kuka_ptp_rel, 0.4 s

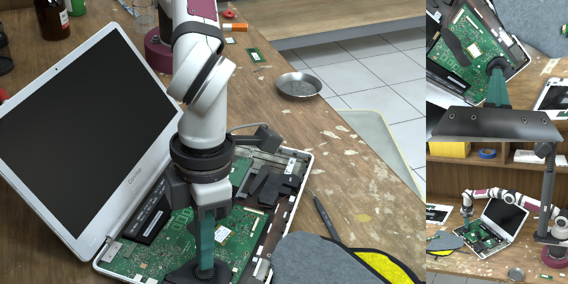R joints -76 73 37 -21 76 55, 146 576 40, 3 10 -99, 0 100 10, 0. Camera 266 941 528, -26 -74 -62, -94 33 0

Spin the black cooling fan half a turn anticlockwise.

PTP_REL {A1 0.01, A2 1.29, A3 -0.45, A4 0.36, A5 -1.05, A6 0.36}
GRIP(0.1)
